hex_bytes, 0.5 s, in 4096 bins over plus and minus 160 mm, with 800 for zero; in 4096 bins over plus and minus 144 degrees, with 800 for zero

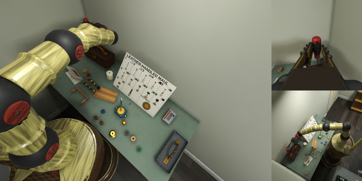R -281 574 842, -69 23 68, 70 1 71, 32. Base. Camera 886, 10 87 49, 99 -12 0

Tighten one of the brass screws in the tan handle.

75A7FE83D800800800C7D800800800
